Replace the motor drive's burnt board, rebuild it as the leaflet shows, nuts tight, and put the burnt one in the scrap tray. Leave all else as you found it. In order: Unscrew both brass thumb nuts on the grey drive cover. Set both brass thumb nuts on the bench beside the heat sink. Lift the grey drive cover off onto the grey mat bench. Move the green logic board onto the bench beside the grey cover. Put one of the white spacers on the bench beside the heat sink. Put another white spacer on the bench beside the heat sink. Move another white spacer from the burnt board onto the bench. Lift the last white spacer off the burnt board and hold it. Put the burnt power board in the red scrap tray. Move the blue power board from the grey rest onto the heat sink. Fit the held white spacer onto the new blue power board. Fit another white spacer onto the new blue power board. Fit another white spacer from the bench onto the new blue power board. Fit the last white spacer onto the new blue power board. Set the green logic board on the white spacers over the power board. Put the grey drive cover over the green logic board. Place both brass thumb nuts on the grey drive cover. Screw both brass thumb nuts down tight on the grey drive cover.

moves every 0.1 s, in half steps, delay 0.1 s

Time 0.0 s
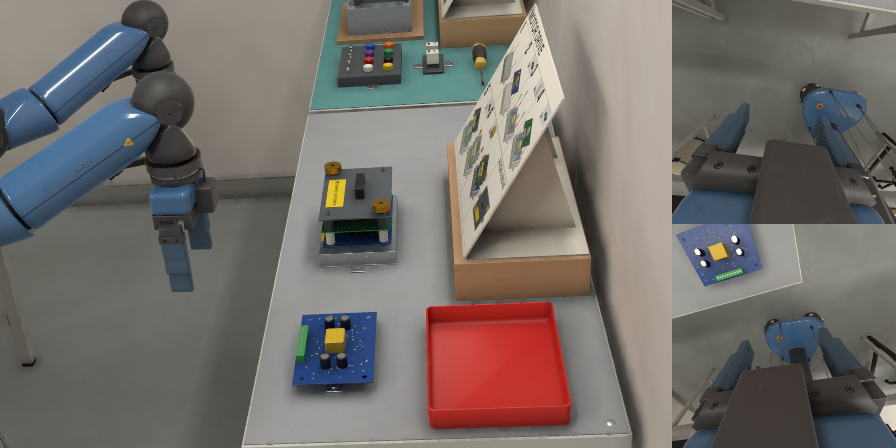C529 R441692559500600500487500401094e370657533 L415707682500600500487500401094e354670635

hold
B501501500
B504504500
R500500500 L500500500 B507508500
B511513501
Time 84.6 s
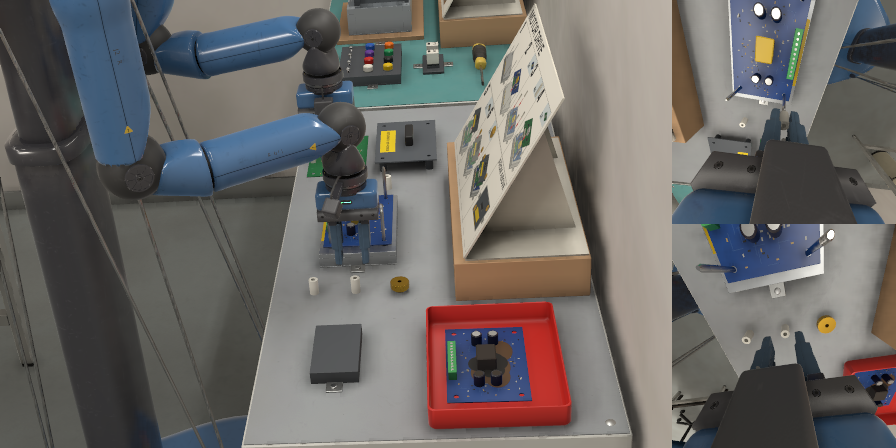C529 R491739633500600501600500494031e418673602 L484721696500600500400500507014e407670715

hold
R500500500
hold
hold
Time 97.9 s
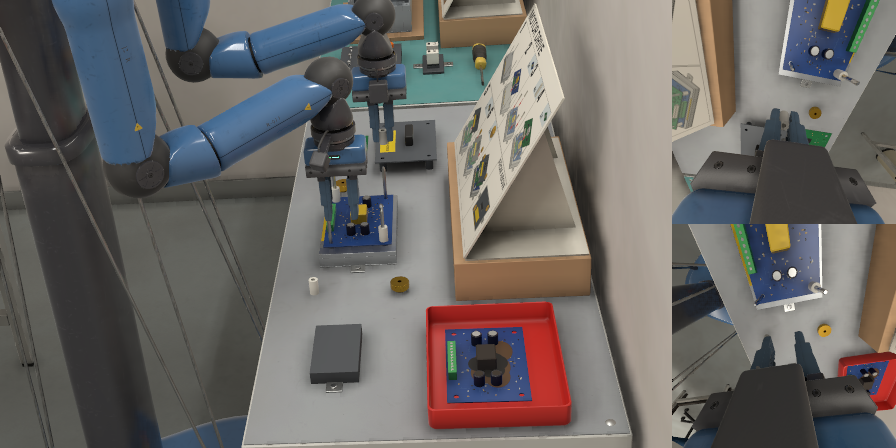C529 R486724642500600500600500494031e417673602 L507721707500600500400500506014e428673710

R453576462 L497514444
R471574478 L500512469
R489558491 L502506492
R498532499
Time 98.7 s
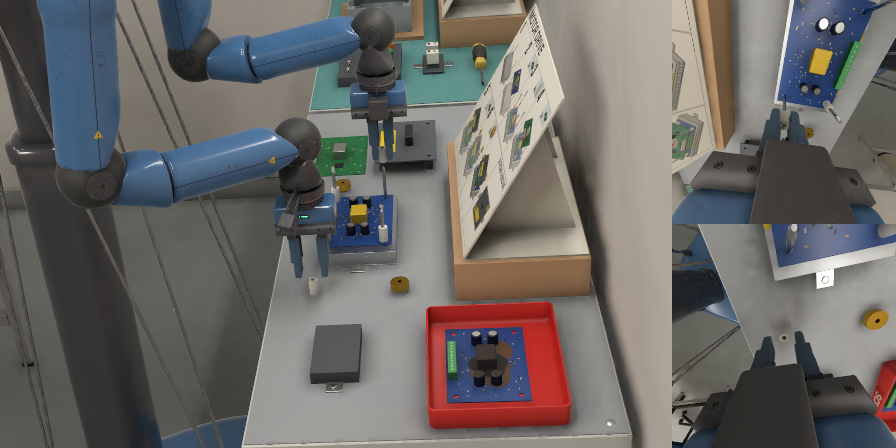C529 R474743633500600500600500494031e405672595 L506723695500600500400500506014e428673710

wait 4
R500498500
hold
hold
hold
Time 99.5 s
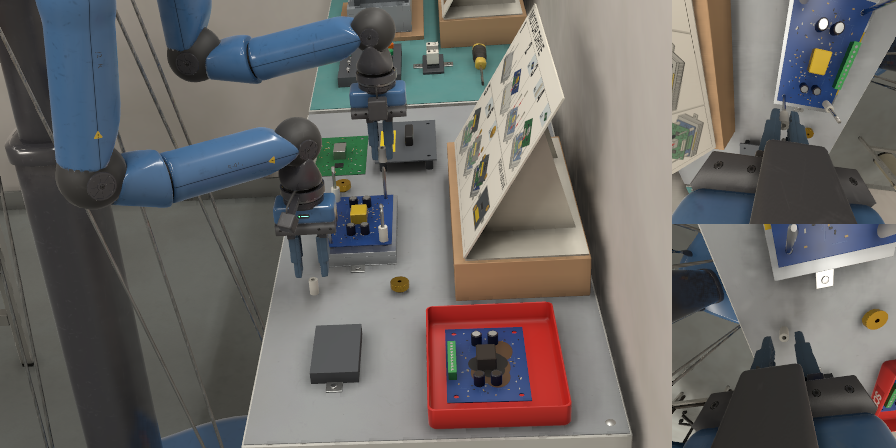C529 R474742633500600500600500494031e405672595 L506723694500600500400500506014e428673710

R501520503 L500508500
R501536503 L500514500
R500534500 L500516500
R498522499 L500516500
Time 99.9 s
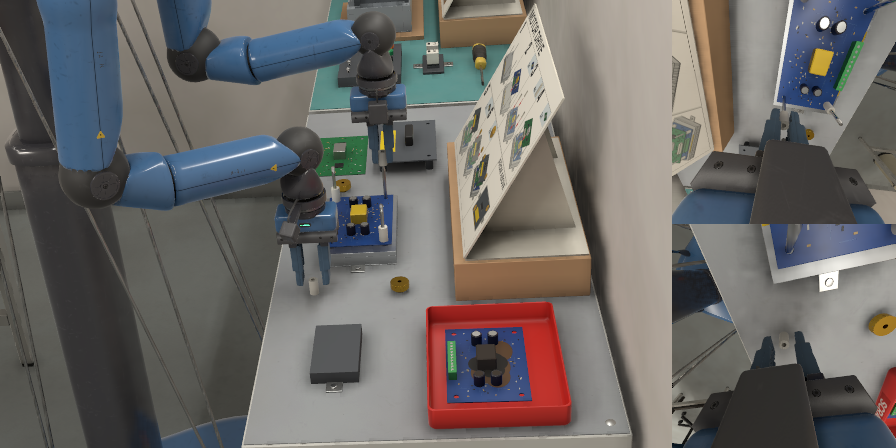C529 R474747634500600500600500494031e406672596 L506725694500600500400500506014e428673710

R498512499
hold
hold
hold
L500524500
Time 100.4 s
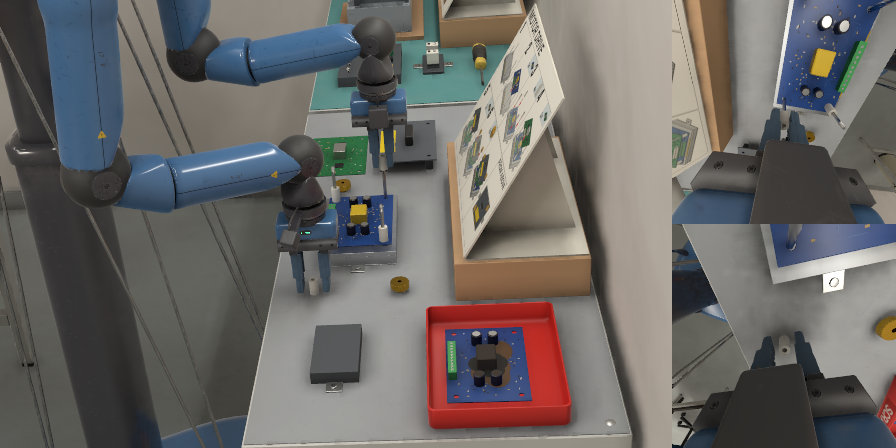C529 R474750633500600500600500494031e406672596 L506726694500600500400500506014e428673710

L500548500
L500556500
L500556500
L500542500
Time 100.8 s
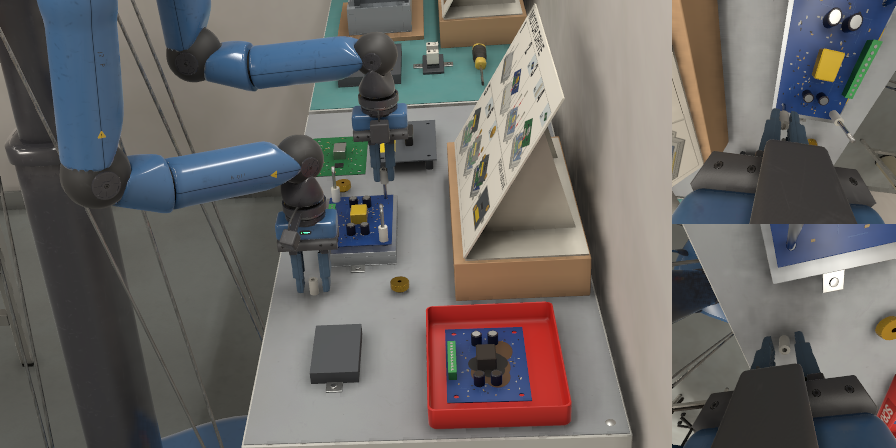C529 R474750633500600500600500494031e406672596 L506735694500600500400500506014e428673710

L500524500
hold
hold
R500498500500500500469 L500500500500500500517
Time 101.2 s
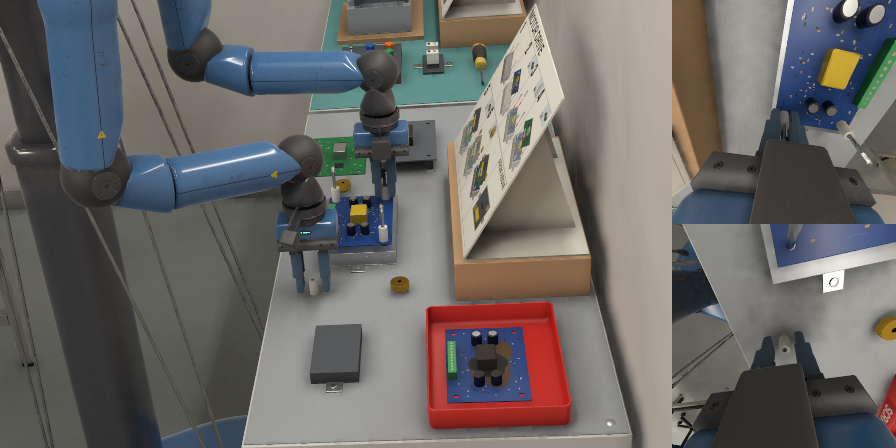C529 R474750633500600500600500494031e406672596 L506741694500600500400500506014e428673710

hold
R500500500
hold
hold
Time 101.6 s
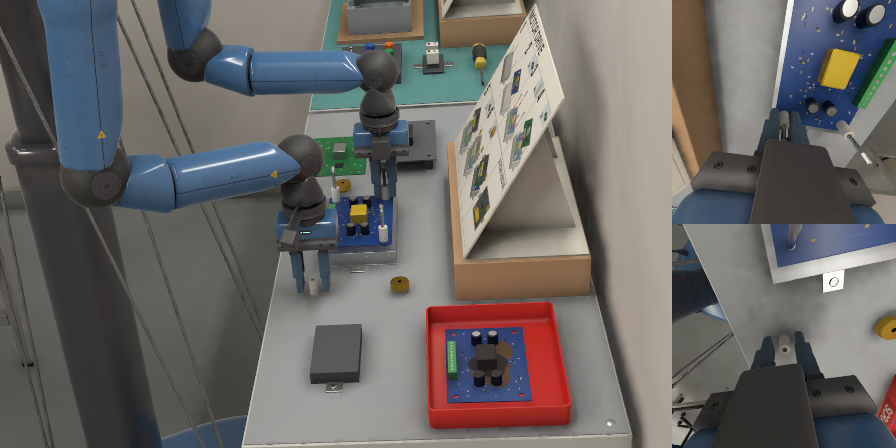C529 R474750633500600500600500494020e406672596 L506741694500600500400500506030e428673710

hold
hold
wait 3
R500496500 L500474500
R502486501 L500446500500500500511
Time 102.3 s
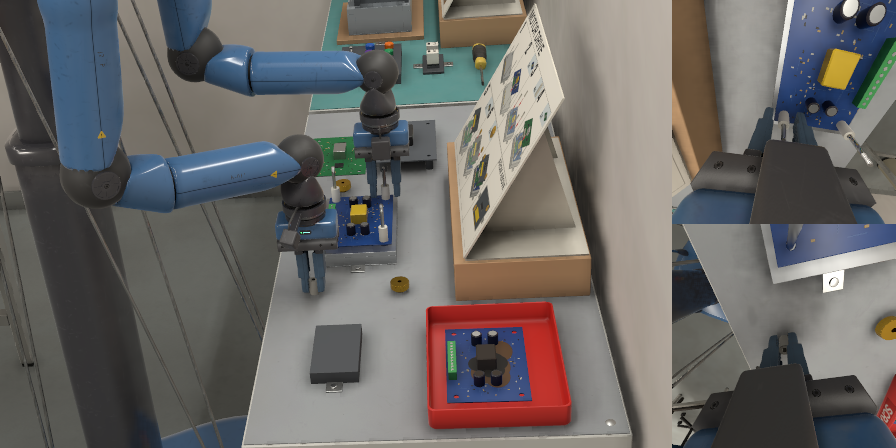C529 R474750633500600500600500494014e406672596 L506741694500600500400500506031e428673710

R501458503 L497432501
R500430504 L497432505
R501412510 L492450525
R505406519 L485474547
